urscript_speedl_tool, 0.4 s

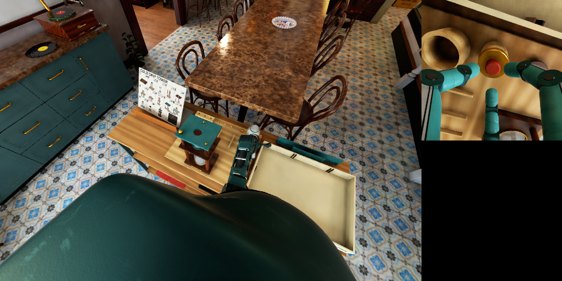R 217 821 420, 4 100 5, -64 7 -76, 38, tips 0 -27 152, 24 14 152, -23 14 152. Base. Head 38 59. Camera 934, 0 85 52, 100 0 0

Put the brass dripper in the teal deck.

speedl(in_tool([-0.001, 0.006, 0.063, 0.00, 0.00, 0.00]), a=5)
rq_move(189)
set_thumb([0.000, 0.000, 0.000])
set_index([0.000, 0.000, 0.000])
set_middle([0.000, 0.000, 0.000])
set_base([0.000, 0.000, 0.000])
set_head([0.00, 0.00])
